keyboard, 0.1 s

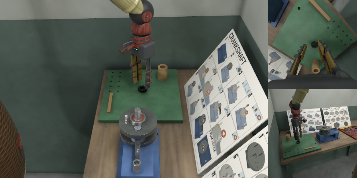R 5 664 845, -1 100 -2, -65 1 76, 47. Camera 743, -3 64 77, 100 4 0

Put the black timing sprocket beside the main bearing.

> f2 w3
